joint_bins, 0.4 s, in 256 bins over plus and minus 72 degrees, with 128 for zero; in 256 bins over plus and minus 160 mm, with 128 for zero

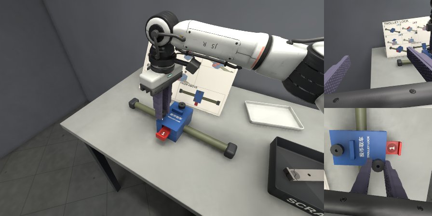R joints 95 11 -86 75 -87 96 -162, 507 -22 902, 0 0 -100, -72 69 0, 27. L joints -14 42 56 114 114 -70 139, 426 414 1057, 81 -58 -7, -58 -81 3, 128. Torso joints 278. Base. Camera 153 -4 1252, 73 -3 -68, -5 -100 0

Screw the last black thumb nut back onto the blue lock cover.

126 128 127 128 127 126 128 42 128 128 128 128 128 128 128 255 128 128 128 128
